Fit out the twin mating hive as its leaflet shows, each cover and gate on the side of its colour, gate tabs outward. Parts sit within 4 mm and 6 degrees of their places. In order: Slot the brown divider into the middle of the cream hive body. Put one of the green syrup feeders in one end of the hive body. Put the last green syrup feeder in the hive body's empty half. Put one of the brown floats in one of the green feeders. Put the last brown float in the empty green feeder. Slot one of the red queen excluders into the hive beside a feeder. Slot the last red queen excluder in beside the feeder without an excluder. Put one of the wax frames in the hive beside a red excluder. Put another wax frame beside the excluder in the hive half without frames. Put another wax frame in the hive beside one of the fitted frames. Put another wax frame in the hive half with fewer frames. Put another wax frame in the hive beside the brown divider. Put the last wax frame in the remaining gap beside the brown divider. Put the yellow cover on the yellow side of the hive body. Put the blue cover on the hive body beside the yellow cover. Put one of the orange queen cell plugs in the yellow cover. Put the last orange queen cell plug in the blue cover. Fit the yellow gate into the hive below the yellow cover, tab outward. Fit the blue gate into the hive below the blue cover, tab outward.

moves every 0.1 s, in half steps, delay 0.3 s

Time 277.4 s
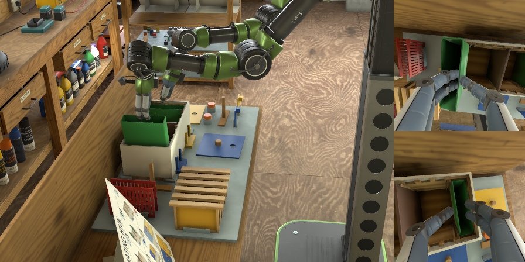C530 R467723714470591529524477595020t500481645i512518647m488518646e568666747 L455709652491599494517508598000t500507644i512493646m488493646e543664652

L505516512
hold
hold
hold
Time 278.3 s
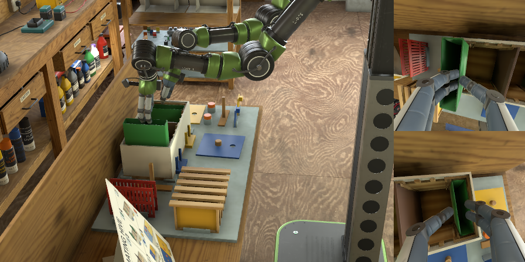C530 R466723714470591529524478595020t500481645i512518647m488518646e568666747 L456713655489598483517519597000t500507644i512493646m488493646e545666655

L505512507497500500500
L505530510494500500500
L506556508
L503574505t500484492i500516492m500515492
L503582503
L503578503
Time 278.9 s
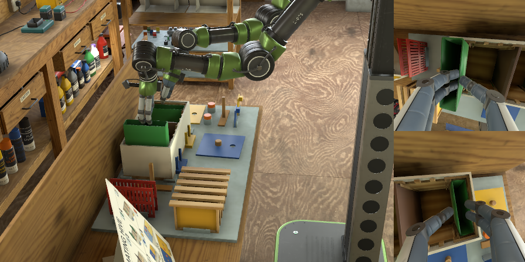C530 R467723714470591529524478595020t500481645i512518647m488518646e568666747 L456717656489598481517520596000t500507644i512493646m488493646e546667656

L504560501
L504540501
L504520501
hold
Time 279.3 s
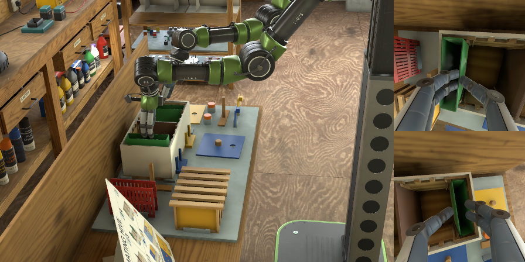C530 R466723714470591529524478595020t500481645i512518647m488518646e568666747 L456731656489598481517521596000t500508644i512493646m488493645e546667656

hold
hold
R503486503 Lt500492496i500508496m500508496
R502472501 Lt500501500i500501500m500501500
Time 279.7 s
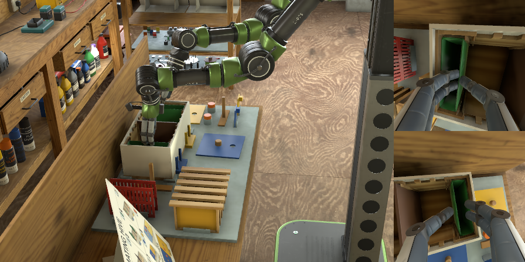C530 R467723714470591529524478595020t500481645i512518647m488518646e568666747 L456736656489597481517521596000t500507644i512493646m488493645e546667656

R502464501 Lt500501500i500499500m500499500
R503466503 L503496503t500502500i500497500m500497500
R503476503 L503480503t500503500i500496500m500496500
L503458503500502500500t500508500i500491500m500491500
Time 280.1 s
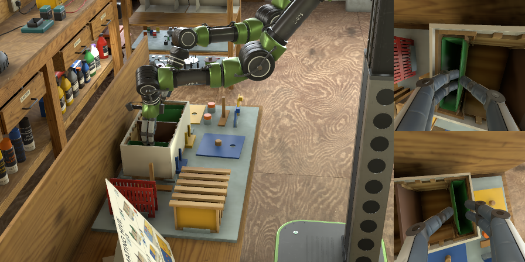C530 R466721714470591529524478595020t500481645i512518647m488518646e568666747 L456736656489597481517521596000t500509645i512492646m488493646e546667656

L507434504500510500500t500508500
L512426508499520502500t500506501
L522444514495538512500t500503501m500497501
L531470519492554522500
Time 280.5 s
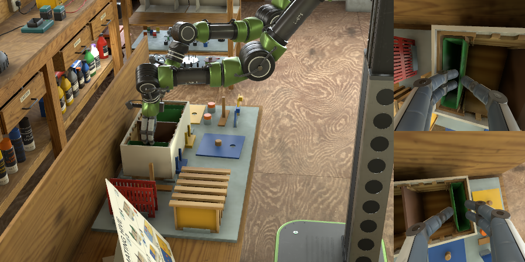C530 R466717714470591529524478595020t500481645i512518647m488518646e568666747 L456731656488597481517521596011t500515645i512486646m488486646e546667656

L539490522488564529500t500501500
L540494524485568530500
L540496524481570529500
L539496525478570526500
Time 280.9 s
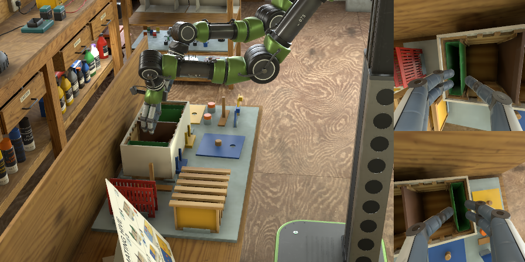C530 R466717714470591529524477595020t500481645i512518647m488518646e568666747 L459723659475595482538526589020t500519646i512482646m488482647e555673658

L539498525473570522500i500499501
L539496525470568519500
L539496525467568517500
L540496526466568513500
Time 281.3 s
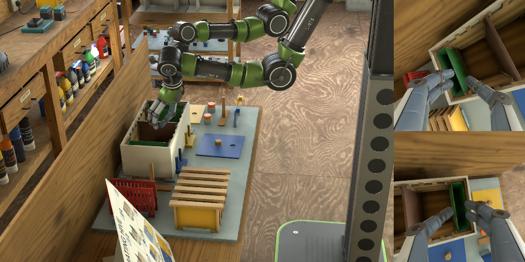C530 R467717714470591529524478595020t500481645i512518647m488518646e568666747 L465722663453587487565544562020t500519645i512482646m488482647e568679660

L540496526464568509500
L540494526462568505500
L539494525462568505500
L538494527461568503500
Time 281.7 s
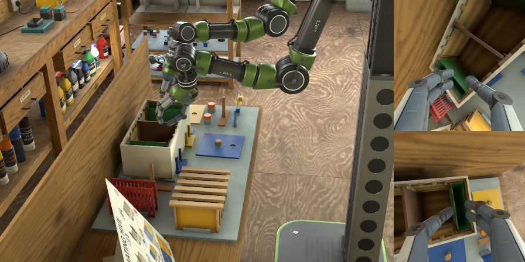C530 R466717714470591529524478595020t500481645i512518647m488518646e568666747 L472722667440580494578560520021t500519645i512481647m488482647e578683662

L538494527462570502500
L536494525463570497500
L537494524465570494500
L537494524467570490500
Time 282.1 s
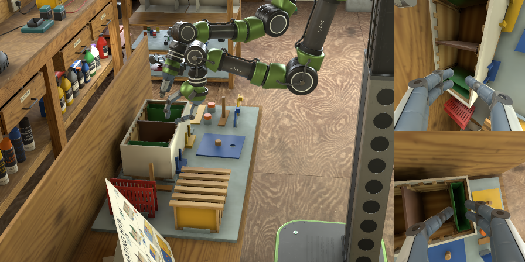C530 R466717714470591529524478595020t500481645i512518647m488518646e568666747 L478721672437578501575561473021t500519645i512481647m488482647e585685664

L536494525468570488500
L535494524470570485500
L532494524474570481500
L532494524477570478500
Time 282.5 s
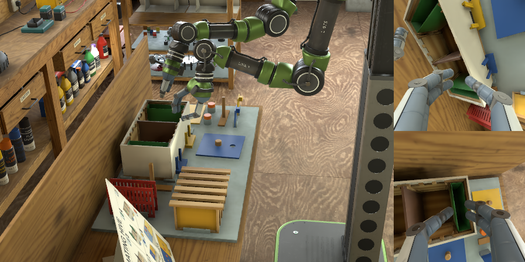C530 R467717714470591529524478595020t500481645i512518647m488518646e568666747 L484720676443582511555548432021t500519645i512481647m488482647e589685664

L532494524481572476500
L532494524484572476500
L533494523489574482500
L535494524493576489500
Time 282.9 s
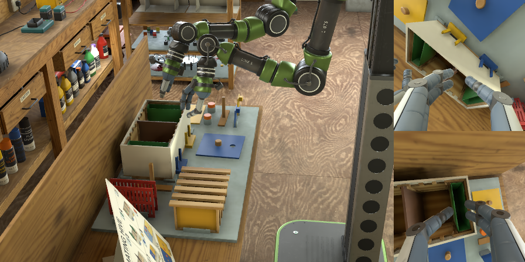C530 R467717714470591529524478595020t500481645i512518647m488518646e568666747 L490719681460590519524530408021t500519645i512481647m488482647e589685665

L537494524498578499500
L537494524502578504500
L537494524504578508500
L537494524505578507500
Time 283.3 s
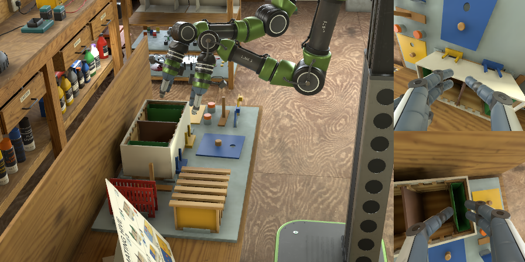C530 R466717714470591529524478595020t500481645i512518647m488518646e568666747 L496719685480594526483523404021t500519645i512481647m488482647e591686664

L535496524505578507500
L535496524506576505500
L535496524506576505500
L533496523507572504500
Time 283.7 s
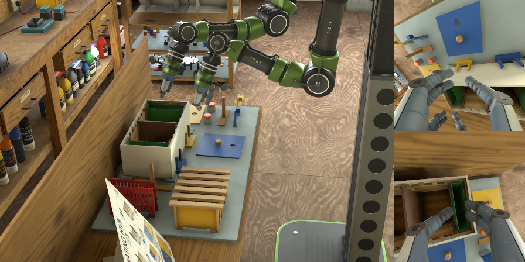C530 R467717714470591529524478595020t500481645i512518647m488518646e568666747 L503718689492593535440524424021t500519645i512481647m488482647e599686662

L527496520507560504500
L521494515506544502500
L513496509503524503500
hold
